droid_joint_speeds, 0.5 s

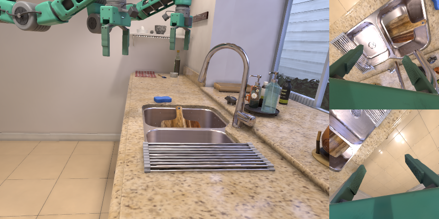R joints -6 -28 96 50 107 163 112, 436 -193 556, 0 0 -100, 0 -100 0, 104. L joints -10 13 83 15 123 144 118, 550 142 579, 0 0 -100, 25 97 0, 104. Torso joints 545. Base. Camera 898 -869 610, -35 89 -30, 92 39 6

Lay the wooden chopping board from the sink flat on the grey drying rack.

[0.00, 0.01, -0.01, 0.01, 0.00, 0.00, 0.00, 0.00, 0.28, -0.82, 0.03, 0.63, 0.24, -0.30, -2.04, 0.25, 0.001, 0.000, 0.000, 0.000]
